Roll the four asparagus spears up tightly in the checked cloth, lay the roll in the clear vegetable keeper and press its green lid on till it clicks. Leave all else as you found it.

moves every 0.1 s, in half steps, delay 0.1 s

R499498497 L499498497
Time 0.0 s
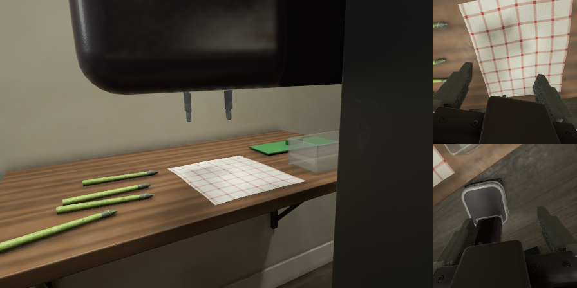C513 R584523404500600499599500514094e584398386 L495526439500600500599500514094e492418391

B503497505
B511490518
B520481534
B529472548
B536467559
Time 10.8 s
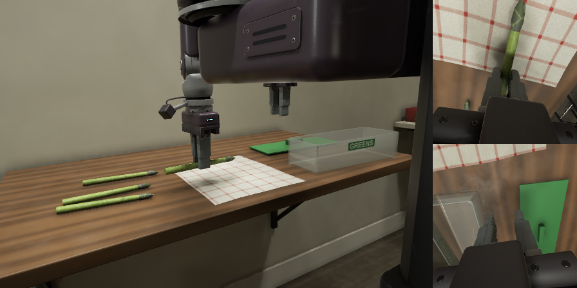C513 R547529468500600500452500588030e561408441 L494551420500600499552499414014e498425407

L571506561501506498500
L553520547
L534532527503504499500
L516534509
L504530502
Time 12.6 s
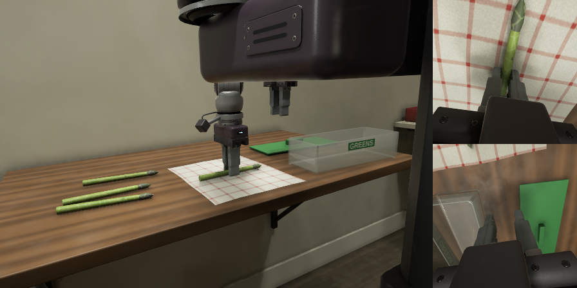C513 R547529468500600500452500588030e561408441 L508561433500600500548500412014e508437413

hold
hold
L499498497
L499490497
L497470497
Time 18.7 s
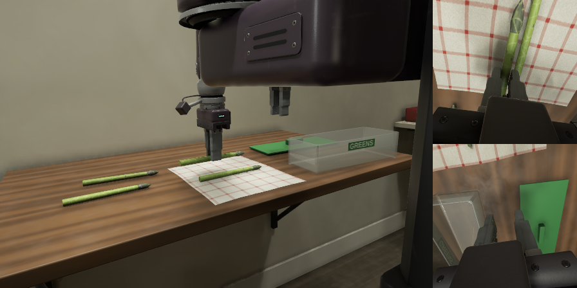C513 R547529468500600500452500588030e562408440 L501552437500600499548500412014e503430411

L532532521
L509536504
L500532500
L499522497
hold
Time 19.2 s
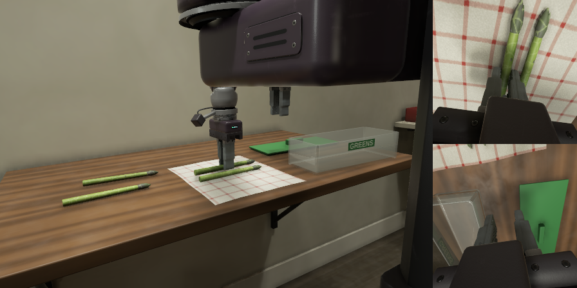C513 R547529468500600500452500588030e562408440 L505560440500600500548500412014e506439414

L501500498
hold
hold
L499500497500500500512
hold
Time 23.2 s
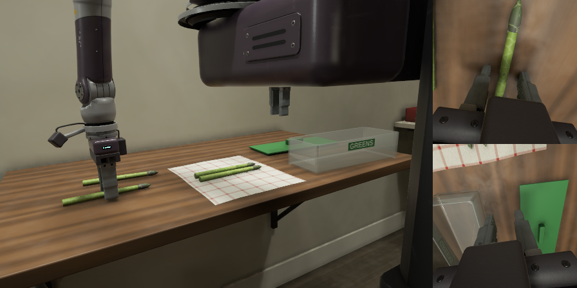C513 R547529468500600500452500588030e562408440 L438562404500600500550500413042e454438389

hold
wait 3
L504498500
hold
hold
hold
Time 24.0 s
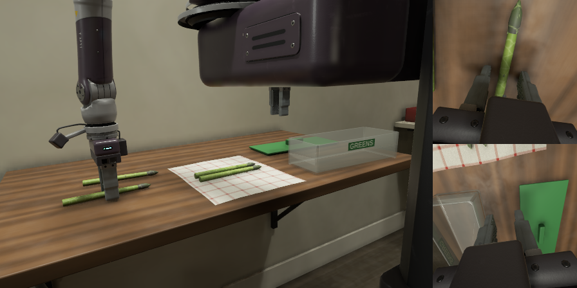C513 R547529468500600500452500588030e562408440 L438562404500600500550500413042e454438389

L501498498500500500468
hold
hold
hold
L503484499
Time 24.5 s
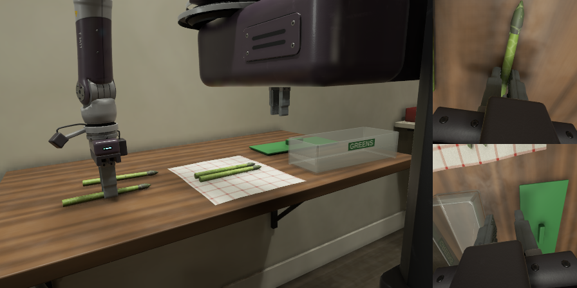C513 R547529468500600500452500588030e562408440 L438562404500600500550500413014e454438389

L504462502
L522450514
L552452531
L574468545
L585486554
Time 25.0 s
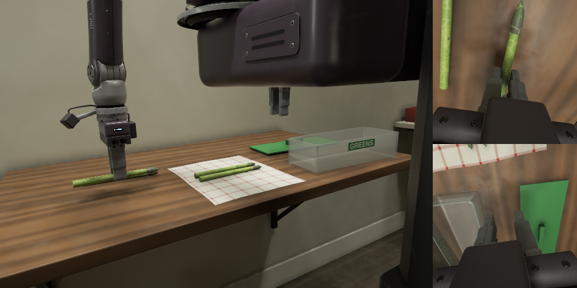C513 R547529468500600500452500588030e562408440 L447551410500600500550500413014e463428392

L590496559501502498500
L590498559
L590500557
L590500557501502498500
L590498557
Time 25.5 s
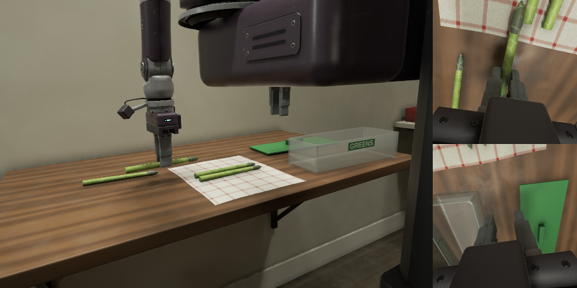C513 R547529468500600500452500588030e562408440 L471551426500600500549500413014e481428404

L592498558
L592500558
L590500559
L583504554
L573514547501502498500
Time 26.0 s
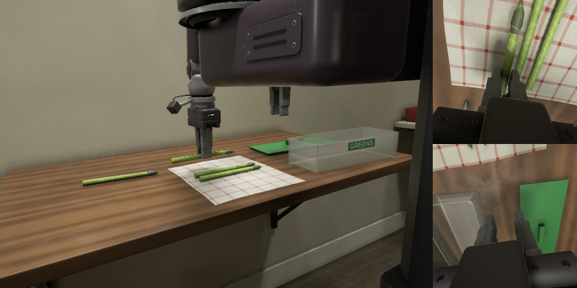C513 R547529468500600500452500588030e562408440 L495551442499600499549500413014e499432411

L551524532
L523534513
L505534503
L499528497
L499518497
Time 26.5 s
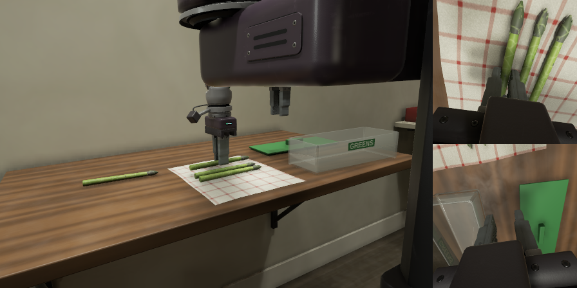C513 R547529468500600500452500588030e562408440 L502559447500600500548500412014e503440414

hold
hold
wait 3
L499500497
L497500497
hold
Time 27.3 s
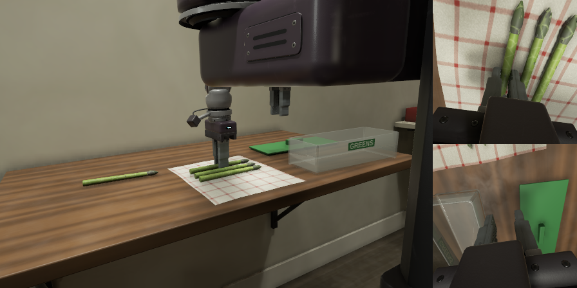C513 R547529468500600500452500588030e562408440 L502561447500600500548500412014e503442415

hold
hold
L501498498500500500512
hold
hold
hold
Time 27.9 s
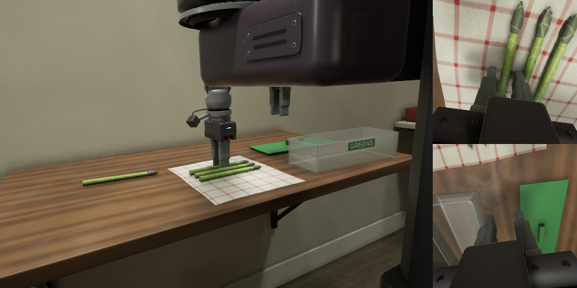C513 R547529468500600500452500588030e562408440 L502561447500600500548500412026e503442415

L499486497
L497466497
L481452493
L452450485500502500500
L426464479500504500500
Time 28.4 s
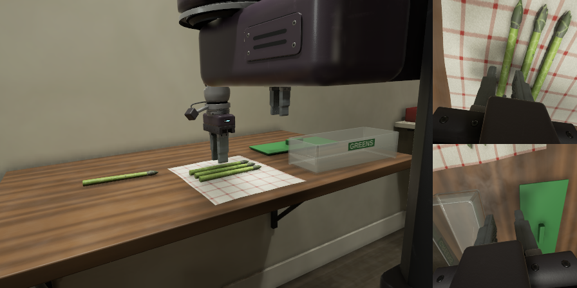C513 R547529468500600500452500588030e562408440 L499553446500600500548500412026e500433412

L412484475500504500500
L405498472500504500500
L402502473499506502500
L404500474499506502500
L405500472499504502500
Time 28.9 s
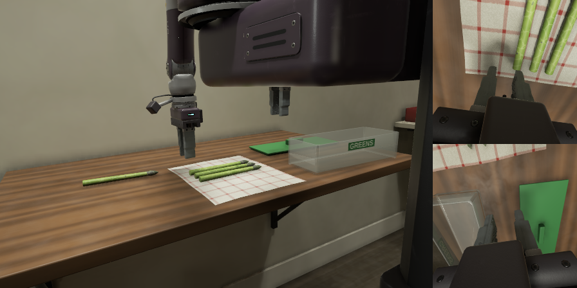C513 R547529468500600500452500588030e562408440 L474550440501600500544500410026e482432407

L403502471499504502500
L402502473499504502500
L406500474499504502500
L415500474499504502500
L428500480501504503500
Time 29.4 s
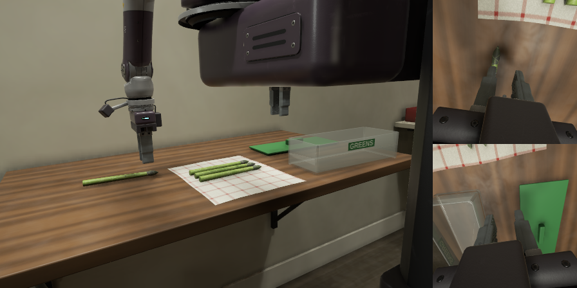C513 R547529468500600500452500588030e562408440 L448551433501600500540500408026e466435401

L446502484501504503500
L466500489
L485498493
hold
L503498499500500500500
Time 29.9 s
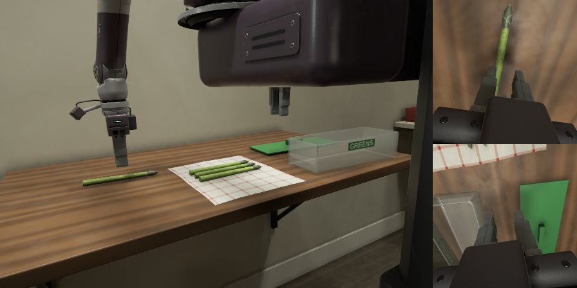C513 R547529468500600500452500588030e562408440 L437551430500600500538500408026e462436398

hold
hold
L498514504500500500516
L495528506
L495530506
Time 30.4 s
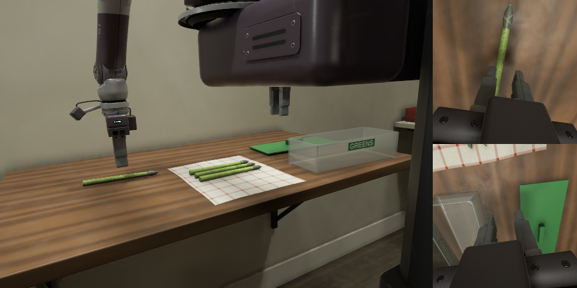C513 R547529468500600500452500588030e562408440 L437553430501600500538500408043e461440399

L498524504
L499520502
L500516500
L501514498
L503512499
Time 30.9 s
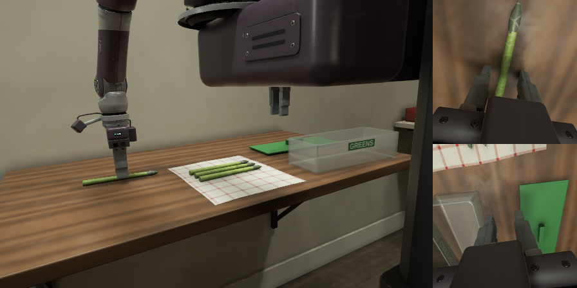C513 R547529468500600500452500588030e562408440 L436560431501600500538500408042e460446400

L503508499
hold
L501498498
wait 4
L503498499
hold
hold
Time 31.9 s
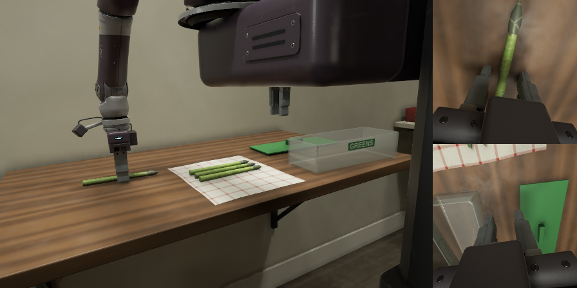C513 R547529468500600500452500588030e562408440 L437562432500600500538500408042e460447400

hold
L503498499500500500468
hold
L501498498
hold
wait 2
